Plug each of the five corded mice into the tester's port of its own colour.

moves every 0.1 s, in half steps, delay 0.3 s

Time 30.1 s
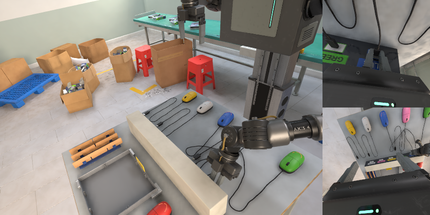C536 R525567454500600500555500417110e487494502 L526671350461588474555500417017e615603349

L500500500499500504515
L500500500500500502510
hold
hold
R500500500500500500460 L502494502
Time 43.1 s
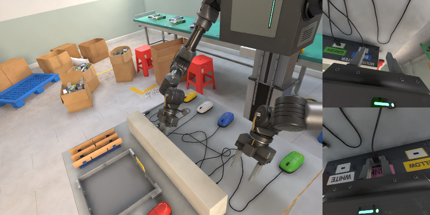C536 R478671422460588473555500417027e513618510 L551656351460588474555500417060e634597341

R509466563500494500500
R503484592502492500500e537528564
R500500608502490500500
R497504611500490500500
R498512609500492500500
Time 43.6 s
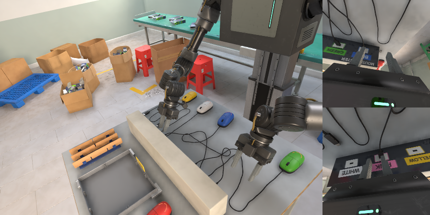C536 R480664433461588472558500419027e520623518 L551656351460588474555500417060e634597341

R497520603502494500500
R495530579
R490536551
R488534522
R487526504
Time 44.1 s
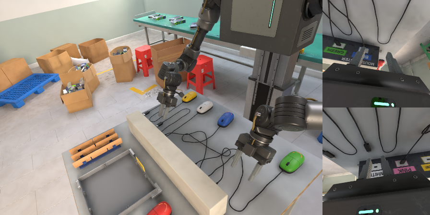C536 R479668458462588470563501422027e525625540 L551656352460588474555500417060e634597341

R489516496
R493510497
R496504497
hold
hold
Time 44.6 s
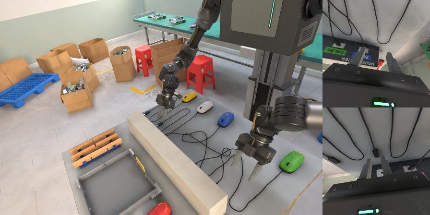C536 R476674460463588470563501422027e523623545 L551656351460588474555500417060e634597341

hold
R497518495
R492534490498498500500
R491536492
R493524495
R496514497
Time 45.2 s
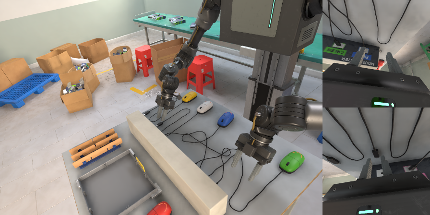C536 R475676459463588470563501422027e522623545 L551656351460588474555500417060e634597341

R498506498
hold
hold
hold
R500500500500500500473
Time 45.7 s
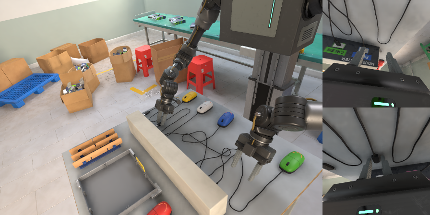C536 R474681458463588469564500423027e521623545 L551656351460588474555500417060e634597341

hold
R500502500
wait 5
R495478493
R490456486500504500500
R483446472500512500500
